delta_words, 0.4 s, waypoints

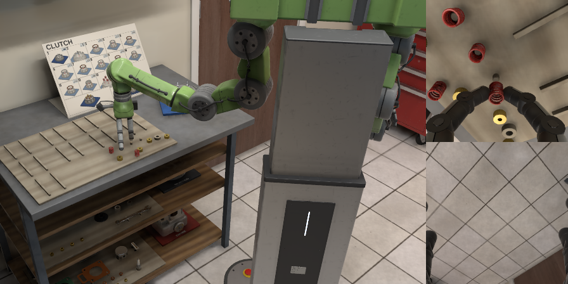R 633 890 1520, 0 100 0, -100 0 6, 126, tips 18 -74 147, 18 74 147, -18 74 147, -18 -74 147. L -286 925 1426, 0 100 0, -20 0 98, 126, tips 18 102 129, 18 -104 128, -18 -14 147, -18 13 148. Base. Camera 976, 2 55 83, 100 -3 0

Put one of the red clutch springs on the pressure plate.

R right 0 tipaway 0 L right 31 up 27 away 55 cw 9t500500501i500499498m500513495r500487495 B500500500
